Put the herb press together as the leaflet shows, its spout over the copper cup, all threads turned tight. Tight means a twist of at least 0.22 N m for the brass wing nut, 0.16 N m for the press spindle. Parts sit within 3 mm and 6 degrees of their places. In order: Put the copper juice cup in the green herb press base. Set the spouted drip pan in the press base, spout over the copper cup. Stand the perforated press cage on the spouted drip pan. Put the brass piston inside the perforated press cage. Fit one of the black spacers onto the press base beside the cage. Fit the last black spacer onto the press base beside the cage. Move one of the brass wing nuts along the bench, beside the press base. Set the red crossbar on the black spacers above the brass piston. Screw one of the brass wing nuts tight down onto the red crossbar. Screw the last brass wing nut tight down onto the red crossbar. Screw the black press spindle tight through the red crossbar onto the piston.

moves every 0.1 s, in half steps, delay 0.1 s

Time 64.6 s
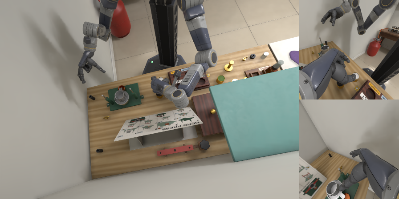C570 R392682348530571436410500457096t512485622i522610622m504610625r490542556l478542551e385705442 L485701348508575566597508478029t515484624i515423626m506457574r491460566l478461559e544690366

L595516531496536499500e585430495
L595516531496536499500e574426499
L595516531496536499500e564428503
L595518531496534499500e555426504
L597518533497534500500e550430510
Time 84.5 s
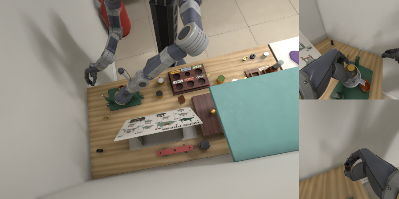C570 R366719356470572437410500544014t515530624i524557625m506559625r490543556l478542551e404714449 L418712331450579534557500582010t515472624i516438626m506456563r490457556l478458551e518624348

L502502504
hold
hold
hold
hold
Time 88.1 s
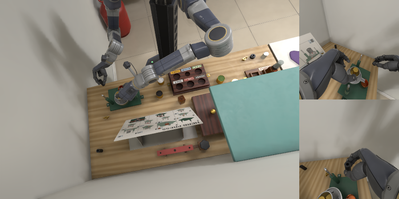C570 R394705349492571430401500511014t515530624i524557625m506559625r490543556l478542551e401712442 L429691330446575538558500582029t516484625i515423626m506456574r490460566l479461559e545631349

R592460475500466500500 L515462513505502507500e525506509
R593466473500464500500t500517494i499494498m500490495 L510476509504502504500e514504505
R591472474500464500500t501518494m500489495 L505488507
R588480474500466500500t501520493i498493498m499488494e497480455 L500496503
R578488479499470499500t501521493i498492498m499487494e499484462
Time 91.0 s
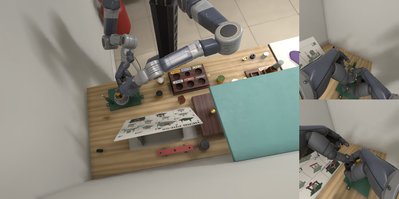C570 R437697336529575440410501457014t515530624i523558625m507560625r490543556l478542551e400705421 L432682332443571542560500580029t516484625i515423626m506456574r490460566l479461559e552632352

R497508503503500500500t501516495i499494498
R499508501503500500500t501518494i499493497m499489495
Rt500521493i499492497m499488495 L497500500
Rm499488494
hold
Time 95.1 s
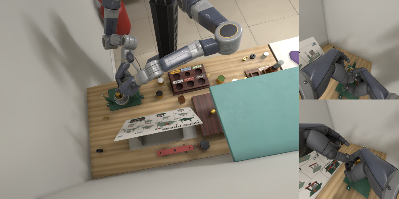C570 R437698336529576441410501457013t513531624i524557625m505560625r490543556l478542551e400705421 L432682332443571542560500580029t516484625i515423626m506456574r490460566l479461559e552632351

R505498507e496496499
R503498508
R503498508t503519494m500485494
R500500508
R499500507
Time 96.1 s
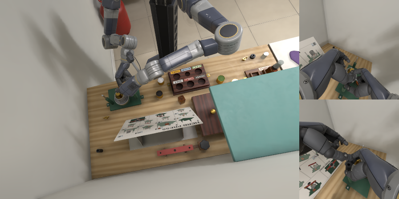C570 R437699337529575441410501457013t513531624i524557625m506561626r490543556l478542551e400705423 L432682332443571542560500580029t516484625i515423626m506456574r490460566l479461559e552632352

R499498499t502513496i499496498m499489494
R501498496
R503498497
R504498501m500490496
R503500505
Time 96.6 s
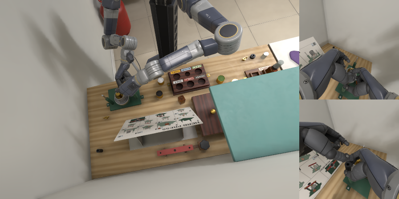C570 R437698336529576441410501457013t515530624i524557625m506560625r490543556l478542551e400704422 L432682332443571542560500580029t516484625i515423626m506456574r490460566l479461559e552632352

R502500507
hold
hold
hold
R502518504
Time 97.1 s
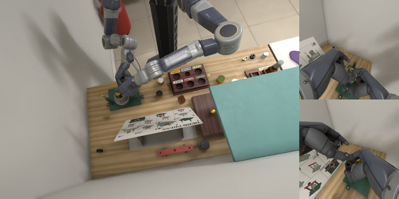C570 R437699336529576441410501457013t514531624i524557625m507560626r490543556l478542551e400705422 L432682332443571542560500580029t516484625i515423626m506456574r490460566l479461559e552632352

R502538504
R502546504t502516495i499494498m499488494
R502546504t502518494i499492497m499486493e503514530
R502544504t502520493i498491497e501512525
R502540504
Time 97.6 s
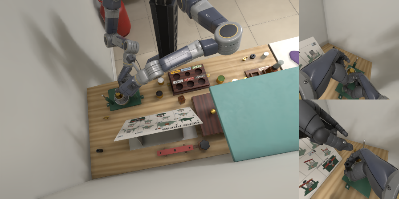C570 R437710336529576441410501457013t515531624i524557625m507560625r490543556l478542551e401709430 L432682332443571542560500580029t516484625i515423626m506456574r490460566l479461559e552632352

R502528504
R502518504
R502510504
R502506504
hold
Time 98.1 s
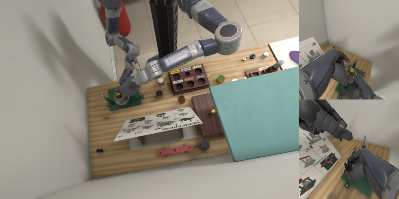C570 R437714336529575441410501457013t515531624i523558625m507560625r490543556l478542551e402710433 L432682332443571542560500580029t516484625i515423626m506456574r490460566l479461559e552632352

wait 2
Rt501510498i499496499m499492497
Rt500499500i500499500m500499500
Rt500499500i500501500m500501500
Rt500498500i500503500m500502500
R500500503t500497500i500504500m500503500
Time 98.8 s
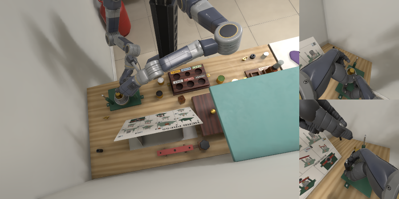C570 R437715336529576441410501457016t515529624i524559626m507562626r490543556l478542551e402710433 L432682332443571542560500580029t516484625i515423626m506456574r490460566l479461559e552632352

Rt500492500i500511499m500509499r500499502l500499501
Rt500489500i500514500m500514499r500500504l500500503
Rt500493500m500510500r500499504l500499504
Rm499504500r500497504l501497504
Rt500499500r500498504l501498505
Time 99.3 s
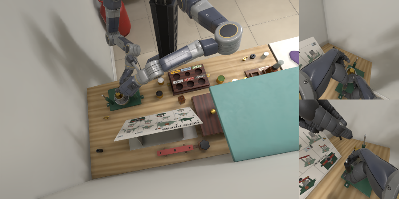C570 R437715336529576441410501457041t515519624i524574625m507576625r490542560l478541555e402711433 L432682332443571542560500580029t516484625i515423626m506456574r490460566l479461559e552632352

Rr500499505
Rr500501503
Rr500500502l500500501
hold
hold
R491474522 L528500525
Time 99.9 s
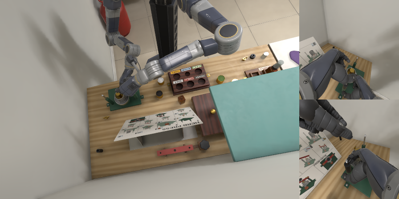C570 R437715336529576441410501457042t515518624i524575625m506576625r490540566l478539559e402711433 L432682332443571542560500580029t516484625i515423626m506456574r490460566l479461559e552632352

R480452541 L555500549500498500500
R463444550500496500500 L570496560
R448446553499492499500e491508543 L573496565500498500500e572492546
R429456549499490499500e498510560 L573500565500498500500e578516551
R418464544497488500500e511514569 L570500563
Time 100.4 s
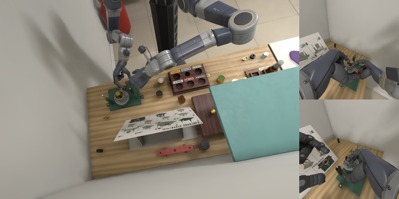C570 R427702348532575442411501453042t515518624i524575625m506576625r490540566l478539559e402713444 L448682346442571541558500581029t516484625i515423626m506456574r490460566l479461559e570628363

R413466543497484500500 L568500558500498500500
R412468545499484499500 L564500557
R412468545497486497500 L557500551
R412468545496486499500e482494527 L545498540500500500500
R412468545497484500500e460488523 L530500529
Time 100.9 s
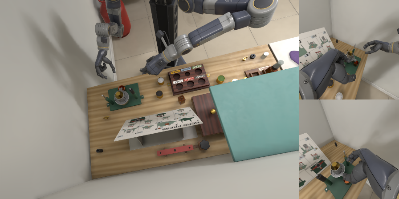C570 R403693359541573445419501442042t515518624i524575626m506576625r490540566l478539559e403714457 L466682361441571540556500583029t516484625i515423626m506456574r490460566l479461559e587631382

R412468545499484499500e452482521 L518500522
R413470543499484499500e449478521 L509500511
R420470541499486499500e449476521
R433472536497488497500e454478518
R446476530497490500500e464480516
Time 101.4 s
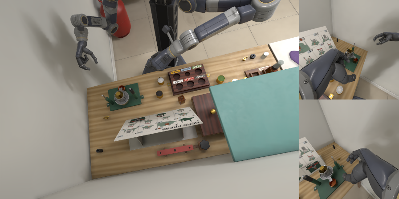C570 R380685371548572450428500431042t515518624i524575625m506576625r490540566l478539559e390709463 L470682364441571540557500583029t516484625i515423626m506456574r490460566l479461559e589632386

R462484522497492500500 L500498503
R474490514499494499500
R488494508
hold
hold
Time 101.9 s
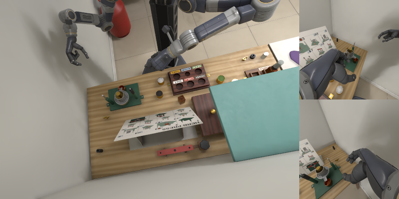C570 R372681375552571452432500427042t515518624i524575625m506576625r490540566l478539559e386706464 L470682364442571540557500582029t516484625i515423626m506456574r490460566l479461559e589632386

hold
hold
R501500501 L501500501
R504500501 L503500500
hold
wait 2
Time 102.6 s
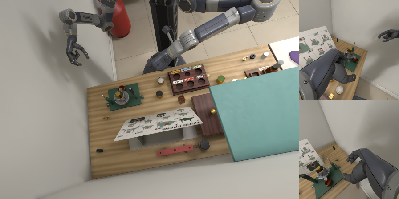C570 R372682375552571452432500427042t515518624i524575626m506576625r490540566l478539559e386706464 L470682364442571540557500582029t516484625i515423626m506456574r490460566l479461559e589632386

B501501501
B505506508
B512515521
B520526535
B527536547
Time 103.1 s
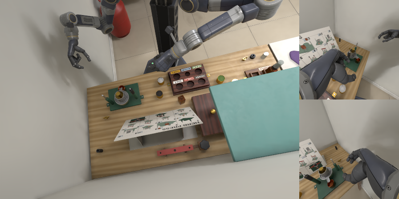C570 R381682363555570454436500423042t515518624i524575626m506576625r490540566l478539559e390706452 L479681358440571536552500586029t516484625i515423626m506456574r490460566l479461559e598633386

B532543556
B534547561
B535548562
B533546560
B530541555
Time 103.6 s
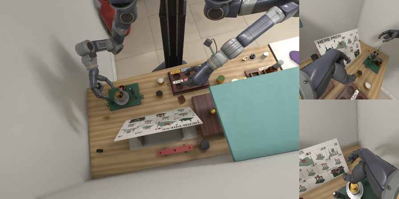C570 R426682316563571469456500410042t515518624i524575626m506576625r490540566l478539559e413706406 L522682334433571522531500595029t516484625i515423626m506456574r490460566l479461559e630632390

L499498507 B525533545
B519524533
R490500505 B511514519
hold
hold
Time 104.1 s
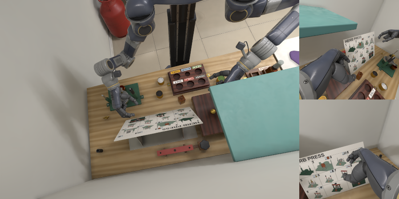C570 R450682299566571476466500406042t515518624i524575626m506576625r490540566l478539559e427706388 L545682327430570514520500598029t516484625i515423626m506456574r490460566l479461559e645632395

hold
hold
hold
hold
hold
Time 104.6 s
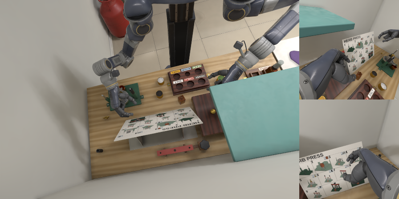C570 R449682300566571476465500406042t515518624i524575626m506576625r490540566l478539559e427706388 L543682328431571514520500598029t516484625i515423626m506456574r490460566l479461559e644633394

hold
hold
hold
R468500482501508501500
R436500464503518503500
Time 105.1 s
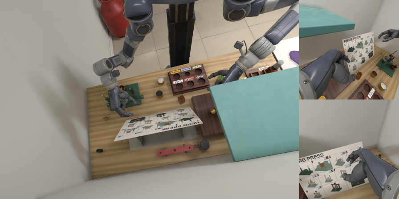C570 R446682298565571474463500407042t515518624i524575626m506576625r490540566l478539559e426705387 L543682328431571514520500598029t516484625i515423626m506456574r490460566l479461559e645633394

R420502455504522504500
R415508454504524504500
R415516454504526504500e477480487
R420526455506530505500e482484490
R423538458505532507500e494492489
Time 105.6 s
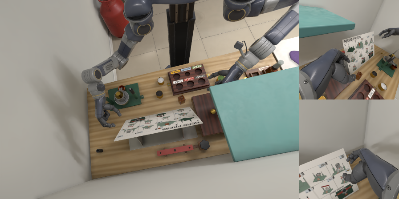C570 R423686284555575464442503418042t515518624i524575626m506576625r490540566l478539559e419700382 L543682328431571514520500598029t516484625i515423626m506456574r490460566l479461559e645632394

R427546459505532507500
R433556461507534507500
R438564464507534507500
R441570466506534505500
R443572468505534507500
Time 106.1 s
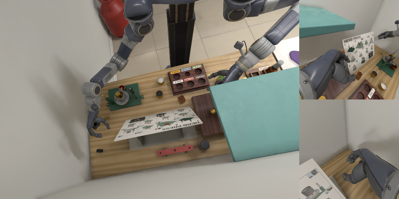C570 R403702273538580454420504440042t515518624i524575626m506576625r490540566l478539559e420700379 L543682328431571514520500598029t516484625i515423626m506456574r490460566l479461559e645633394

R444572466506536508500e507500480
R443572465507536507500
R444568466506534505500
R447564469505532507500
R455556473505528507500
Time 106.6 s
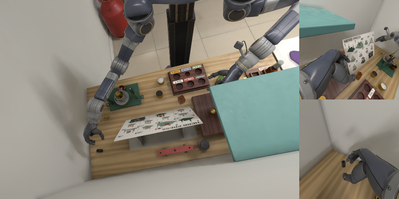C570 R386722263518585450405502469042t515518624i524575626m506576625r490540566l478539559e422699371 L543682328431571514520500598029t516484625i515423626m506456574r490460566l479461559e645632394

R463546478504524504500
R475530486503516503500
R487518494500510503500
R494508497500506503500
R497504500
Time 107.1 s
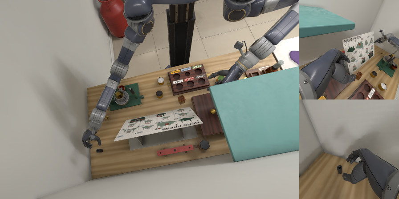C570 R380730259509586451402500482042t515518624i524575626m506576625r490540566l478539559e423696365 L543682328431571514520500598029t516484625i515423626m506456574r490460566l479461559e645632395

hold
hold
hold
R506518487
R513538471
R512544468
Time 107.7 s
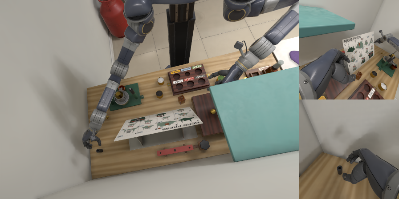C570 R380732257509587451402500482042t515518624i524575626m506576625r490540566l478539559e423696363 L543682328431571514520500598029t516484625i515423626m506456574r490460566l479461559e645633394

R507538477
R505526486e502488480
R502516491e499488486
R500508497e501494490
R500502500e501498493
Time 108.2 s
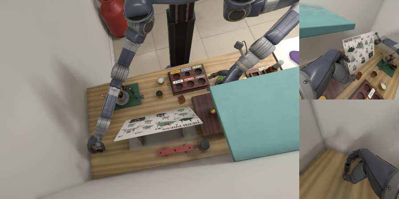C570 R382741251509587451402500482042t515518624i524575626m506576625r490540566l478539559e425693357 L543682328431571514520500598029t516484625i515423626m506456574r490460566l479461559e645632394

hold
R501498501
hold
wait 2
Rt500504500i500495500m500496500
hold
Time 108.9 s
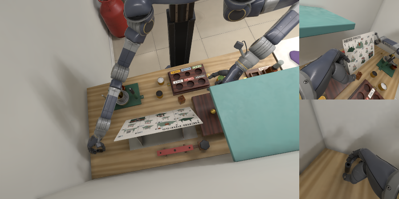C570 R382742251509587451402500482040t515519624i524574626m506575625r490540566l478539559e425693357 L543682328431571514520500598029t516484625i515423626m506456574r490460566l479461559e645632394

Rt500504500i500494500m500496500
Rt500503500i500494500m500496500
Rt500503500i500494500m500496500
Rt500503500i500494500m500496500
Rt500503500i500494500m500496500
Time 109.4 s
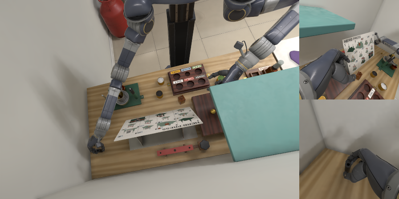C570 R382742251509587451402500482027t515525624i524564626m506568625r490540566l478539559e425693357 L543682328431571514520500598029t516484625i515423626m506456574r490460566l479461559e645632394

Rt500503500i500494499m500496500
Rt500504500i500494499m500496500
Rt500504500i500495500m500496500
Rt500504500m500496500
Rt500499500i500501500m500496500
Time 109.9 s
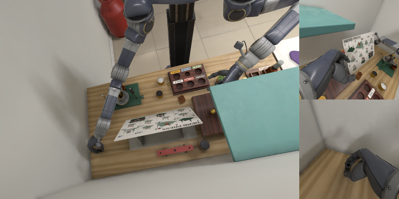C570 R382742251509587451402500482016t515528624i524557626m506562625r490540566l478539559e425693357 L543682328431571514520500598029t516484625i515423626m506456574r490460566l479461559e645632394

Rm500495500
Rt500507499i499496499m500499499
Rt501517496i498491498m500497498r500500498l501501498
Rt501516496r500500497
Rt501515495i498491497m500494497r500500497l501501497
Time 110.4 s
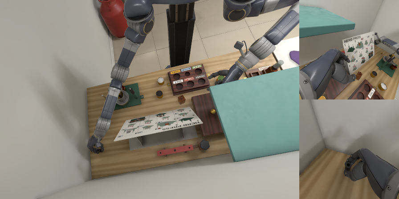C570 R382742251509587451402500482014t515530624i524557626m506561625r490540564l479540558e425693357 L543682328431571514520500598029t516484625i515423626m506456574r490460566l479461559e645632394

Rt502516495m500493497r500500497
Ri498490496r500500497l500500498
Rr500500497l500500498
Rt502517495m499493497r500500497l500500498
R500484503r500501497l500501498
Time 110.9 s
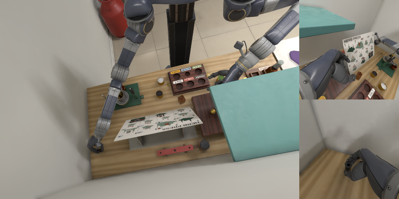C570 R382742251509587451402500482013t515530624i524556626m506560625r490540560l479540554e425693357 L543682328431571514520500598029t516484625i515423626m506456574r490460566l479461559e645632394

R502456504500502500500t502518494l500501498
R504436520500504500500t502519494i498490496m500492497r500501498l500501498
R510430549500510500500r500501498
R515432573500514500500t502520493i498489495m500491496e499528550
R517434583500514500500t502522492i498488495r499502499e500528551
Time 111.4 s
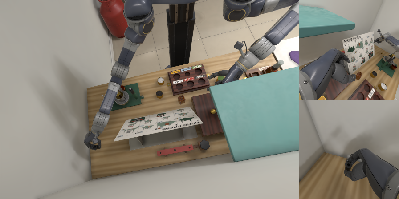C570 R383726260505586450401500489013t515530624i524556625m506560625r490542556l478542551e424697365 L543682328431571514520500598029t516484625i515423626m506456574r490460566l479461559e645632394

R518436585501516499500
R518438585501516499500i497489496
R518438585501516499500
R518438585501516499500
R516440587501516501500e504512525
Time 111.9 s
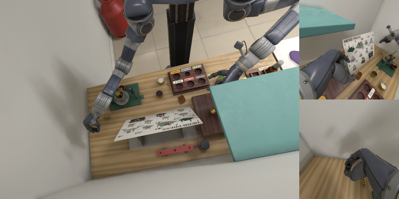C570 R388709283498587450400500504013t515531624i523557626m506560625r490543556l478542551e427704376 L543682328431571514520500598029t516484625i515423626m506456574r490460566l479461559e645633394

R518442588501516501500e503508524
R518446591501518499500e508508521
R518456594501518499500e511510521
R518464597501518499500e514514523
R520472598501518499500e518516524
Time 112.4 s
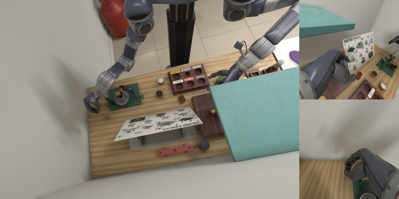C570 R392695308490587451402500521013t515531624i523557626m506560625r489543556l478542551e430707383 L543682328431571514520500598029t516484625i515423626m506456574r490460566l479461559e645633394

R518482591501518501500e521514524
R514492577501516501500
R510496557501512499500
R508498536501508499500
R504500522
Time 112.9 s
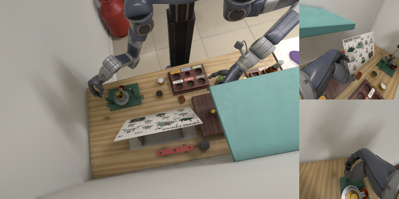C570 R396693327484587453406500533013t515531624i523557626m506560625r489543556l478542551e436711388 L543682328431571514520500598029t516484625i515423626m506456574r490460566l479461559e645633394

R501500511
R499500507
hold
hold
hold
R499510501503502503500
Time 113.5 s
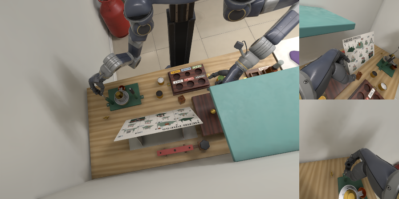C570 R396693328484587453406500534013t515531624i523557626m506560625r489543556l478542551e437711389 L543682328431571514520500598029t516484625i515423626m506456574r490460566l479461559e645633394

R499520501504502504500
R499520501t502520493i498487495
R499514501
R500510503
R500508503
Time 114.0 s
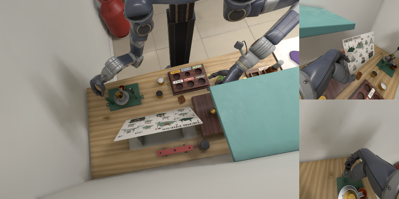C570 R396697328482588455406498534012t515531624i524556625m506560625r489543556l478542551e442713391 L543682328431571514520500598029t516484625i515423626m506456574r490460566l479461559e645633394

R500506503
hold
hold
hold
hold
R500520503
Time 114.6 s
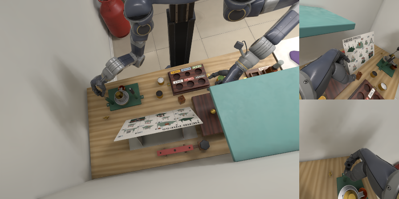C570 R396698328482588455406498534012t515531624i524556625m506560625r489543556l478542551e443714391 L543682328431571514520500598029t516484625i515423626m506456574r490460566l479461559e645633394

R501540501
R501544501
R500544503
R500542503
R501538501
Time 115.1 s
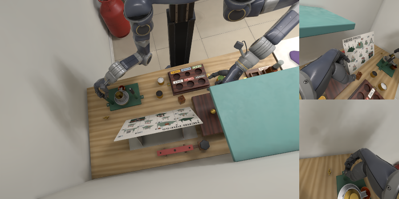C570 R395709328482588455406498534013t515531624i525556626m506560625r489543556l478542551e454716395 L543682328431571514520500598029t516484625i515423626m506456574r490460566l479461559e645633394

R500528503
R500518503
R500508503
R500504503
hold
